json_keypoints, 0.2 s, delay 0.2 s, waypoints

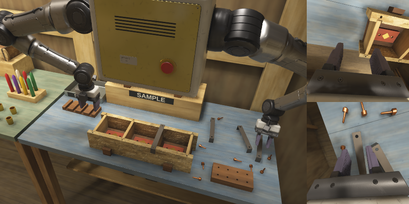R 261 -458 75, -42 4 -91, 8 100 0, 36. L 130 344 190, 0 0 -100, 0 -100 0, 61. Base. Camera -639 -188 888, 77 22 -60, 30 -95 2
{"right": {"points": [311.5, -462.7, 184.0, 259.2, -486.1, 75.0, 263.6, -430.8, 75.1]}, "left": {"points": [129.6, 344.2, 309.8, 129.8, 303.9, 189.7, 129.5, 384.9, 189.8]}, "base": [0.0, 0.0, 0.000]}

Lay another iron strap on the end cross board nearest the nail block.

{"right": {"points": [311.3, -462.2, 169.1, 259.2, -486.2, 60.1, 263.5, -430.8, 60.0]}, "left": {"points": [129.3, 344.1, 310.4, 130.1, 303.9, 190.3, 128.7, 384.9, 190.5]}, "base": [0.0, -0.5, 0.000]}
